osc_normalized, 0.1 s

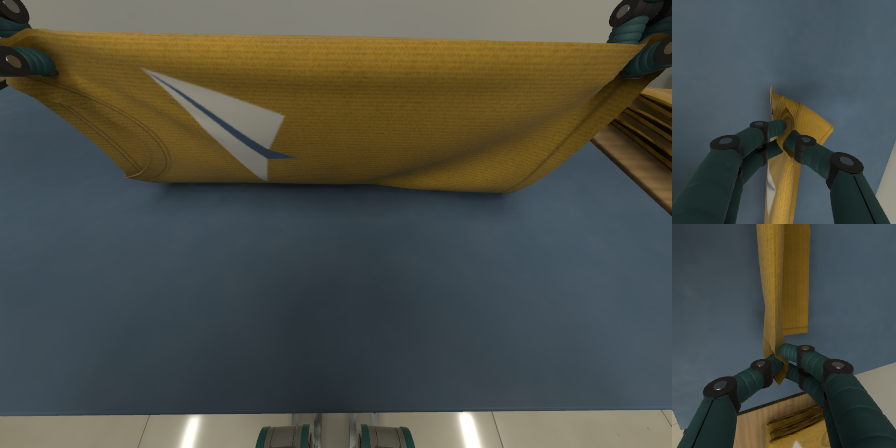R 368 -213 174, 33 1 -94, 94 0 33, 0, tips 0 -9 145, 12 3 147, -12 4 146. L 368 221 174, 33 1 -94, 94 1 33, 0, tips 0 7 145, 12 -5 146, -12 -6 146. Base. Head 0 55. Camera 180 0 229, 57 0 -82, 0 -100 0

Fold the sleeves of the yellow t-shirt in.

[-0.032, -0.001, -0.032, 0.002, 0.028, -0.001, 1.00, 0.000, 0.000, 0.000, 0.000, 0.000, 0.000, 0.000, 0.000, 0.000, -0.029, 0.000, -0.027, -0.001, 0.046, 0.000, 1.00, 0.000, 0.000, 0.000, 0.000, 0.000, 0.000, 0.000, 0.000, 0.000, 0.000, 0.000, 0.000, 0.000, 0.000]
